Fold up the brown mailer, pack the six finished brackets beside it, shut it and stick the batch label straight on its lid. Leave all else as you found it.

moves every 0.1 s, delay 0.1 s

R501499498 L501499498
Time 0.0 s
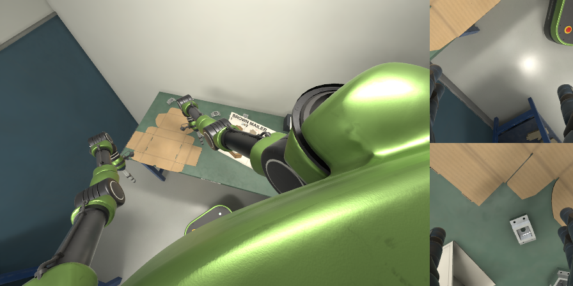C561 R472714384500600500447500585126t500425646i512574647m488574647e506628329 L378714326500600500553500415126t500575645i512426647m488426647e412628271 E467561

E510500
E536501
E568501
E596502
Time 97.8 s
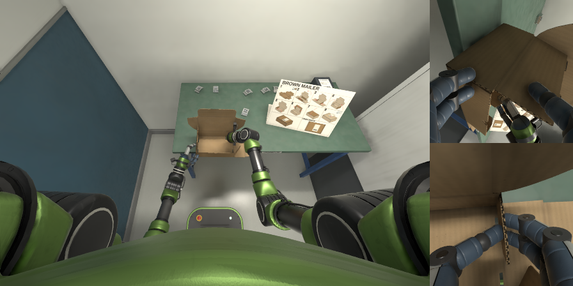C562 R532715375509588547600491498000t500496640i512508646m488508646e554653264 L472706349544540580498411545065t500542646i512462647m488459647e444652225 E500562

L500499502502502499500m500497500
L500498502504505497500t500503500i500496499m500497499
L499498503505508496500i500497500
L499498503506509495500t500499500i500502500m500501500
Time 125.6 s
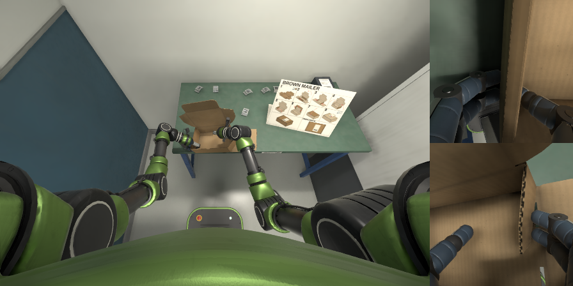C562 R515701372504589546599503485068t500458646i512542647m488542647e551654261 L469723360537593498591463482003t500514640i512493646m488494646e441648283 E500562

R463502502501499505500t500495500i500505500m500507500
R460504503501499505500t500495500i500505500m500507499
R457507503501500505500t500495500i500505500m500507499
R456510503501500505500m500505499 Li500520490m500515494
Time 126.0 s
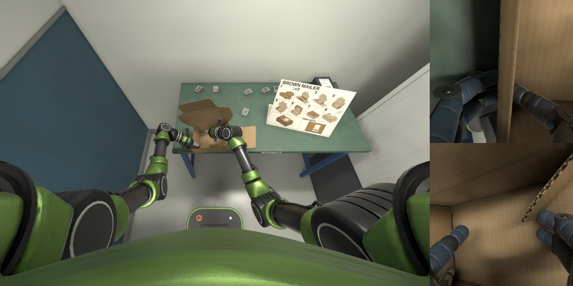C562 R502702373499589546599508486080t500452646i512549647m488549647e549653264 L470723360537593498591463482003t500513640i512493647m488494646e441648283 E500562

R464512502501500504500i500502500
R477513501i500501500
R489510499500500502500i500499500
Ri500498500m500499501
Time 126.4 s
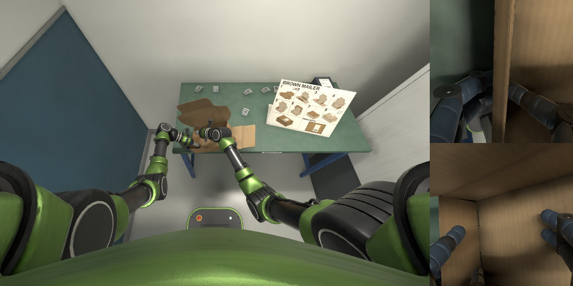C562 R489706375496588547598512485087t500449646i512552647m488554646e545651268 L470723360537593498591463482003t500513639i512493647m488494646e441648283 E500562

hold
Rm500498501
Rm500498501
Rm500498501
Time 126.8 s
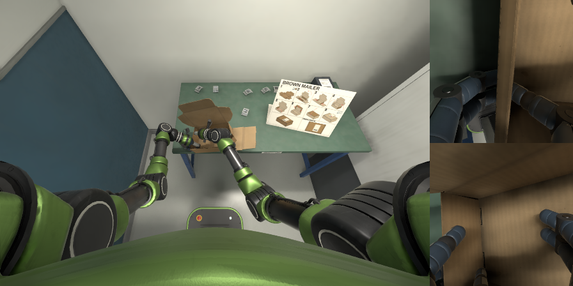C562 R488707375495588546598513485085t500449646i512551647m488552647e545651268 L470723360537593498591463482003t500513639i512493647m488493646e441648283 E500562

Rm500498500
hold
R501499498
hold
hold
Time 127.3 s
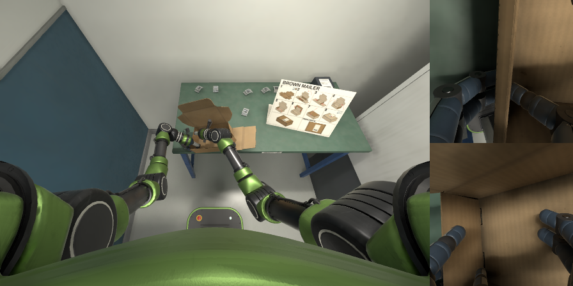C562 R488707375495588546598513485084t500449646i512551647m488549647e545651268 L470723360537593498591463482003t500513639i512493647m488493646e441648283 E500562

hold
R502502499501500504500t500497500i500502500m500503500
R503504499502500508500t500495500i500504500m500505500
R504506498502500512500t500495500i500505500m500507500
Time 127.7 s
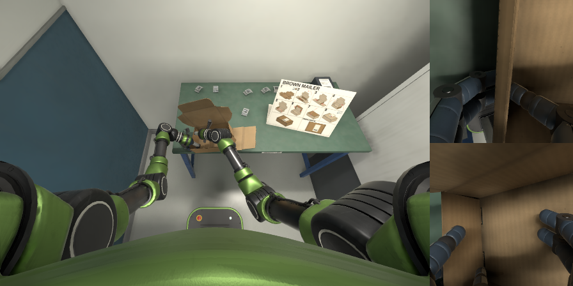C562 R488707374494588547598514486084t500449646i512551647m488550647e545652268 L470723360537593498591463482003t500513639i512493647m488493646e441648283 E500562

R504507498502500513500m500507500
R504507499502500513500t500495500i500504500m500510500
R504508499502500513500i500504500m500509500
R503509499502500513500t500495500i500505500m500511499
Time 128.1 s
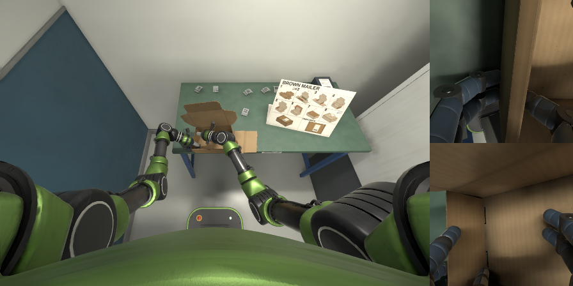C562 R489709374482586549595528486095t500444646i512556647m488556647e547652265 L470723360537593498591463482003t500514640i512493646m488493646e441648283 E500562

R503509499502500513500t500495500i500505500m500510499 Lt500475485i500518492m500514495
R502509499502500513500t500495500i500505500m500511498
R502509499502500513500t500495500i500505500m500511498
R502511499501500512500t500496500i500505500m500511498
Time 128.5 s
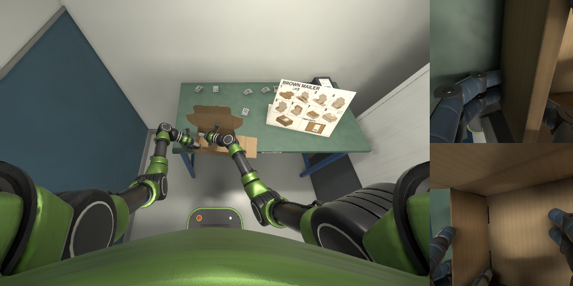C562 R489712374469581550590542487108t500437646i512561647m488564647e549653264 L470723360537593498591463482005t500516641i512494646m488494646e441648283 E500562

R502512499501500511500t500497500m500509498 Lt500474483i500516493m500512496
R502509500501501508500
R501510499501500505500
R499511499m500507498
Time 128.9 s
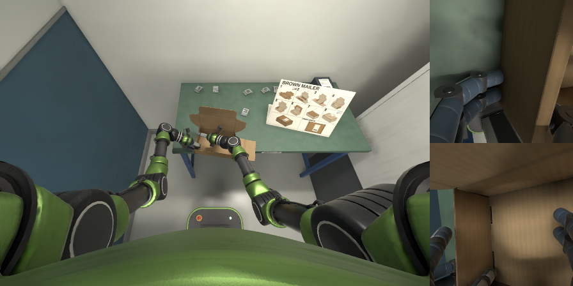C562 R490713375461576552584552487117t500433646i512566647m488567646e550653265 L470723360537593499591464482006t500517642i512494646m488494646e441648284 E500562

Rm500507498
hold
Li500515493m500511496
R499510498501500502500m500508499
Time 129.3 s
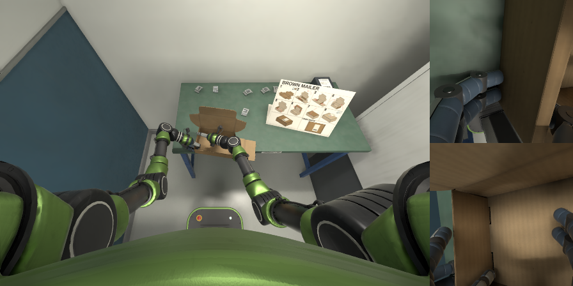C562 R490714375462577552584552486117t500433646i512566647m488566646e549653266 L470723361536593499591464482006t500517642i512494646m488494646e441648284 E500562

R501511496500501500500
R502510495500502496500
R502507495499501492500 L499500499i500514494m500510497
R502503495498501487500m500512498
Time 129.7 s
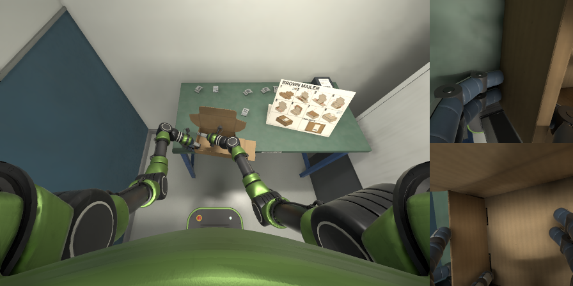C562 R491714375466578552586548484116t500432645i512566647m488562647e549653265 L470723360537593498591464482006t500517642i512494646m488494646e441648284 E500562

R503499496497500484500t500504501m500513497
R502496496497500481500t500506502m500506498
R502494497496499480500t500512504i500495501m500493501 Lt500472482
R502494497496499479500m500490502
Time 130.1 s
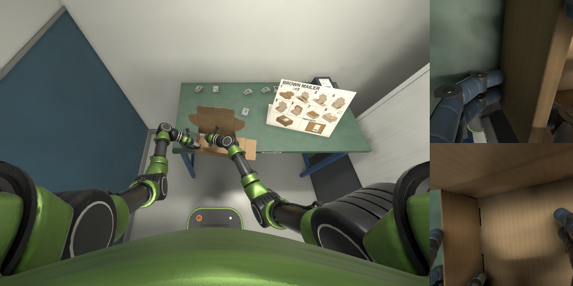C562 R492713374481584550593532482126t500424643i512566647m488573645e548653264 L470723360537593498591464482005t500517641i512494646m488494646e441648283 E500562

R502494497496499478500i500496501m500491502
R502498497497500481500 Lt500474483
R503503497497500487500t500509503i500504499m500502500
R504509497t500510503m500503499
